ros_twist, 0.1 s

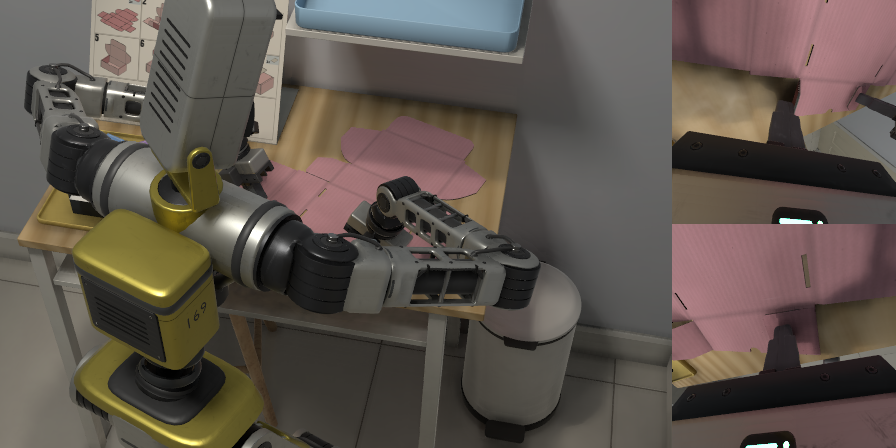R 384 -84 20, 0 34 -94, -1 -94 -34, 0. L 382 134 45, 0 -47 -88, 0 -88 47, 0. Base. Camera -767 -771 1457, 59 38 -71, 53 -85 -1

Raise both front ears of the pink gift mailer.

right_twist: {linear: {x: 0.000, y: 0.000, z: 0.000}, angular: {x: 0.00, y: 0.00, z: 0.00}}
right_gripper: {position: 0.000}
left_twist: {linear: {x: -0.007, y: -0.101, z: 0.018}, angular: {x: 0.03, y: -0.06, z: 0.04}}
left_gripper: {position: 0.000}
cmd_vel: {linear: {x: 0.000, y: 0.000}, angular: {z: 0.00}}
